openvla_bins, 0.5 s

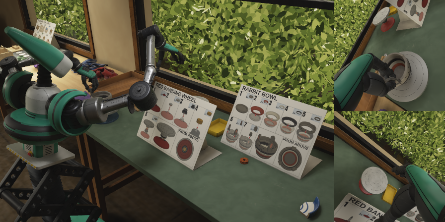R 9 -219 1663, 6 89 46, 74 -35 57, 96, tips 15 -22 117, 21 117 119, 4 116 119, -13 117 115, -29 114 95. L -423 -118 1902, 6 88 47, -100 3 5, 3, tips 15 -37 124, 23 -54 126, 6 -55 125, -10 -43 56, -22 -42 51. Base. Camera 1713, -6 -89 -45

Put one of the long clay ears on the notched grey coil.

128 128 128 128 128 128 255 128 128 128 128 128 128 128 128 128 128 128 128 128 128 128 128 131 129 128 128 128 12 126 141 132 129 120 131 128 121 131 128 128 128 128 128 128 128 128 128
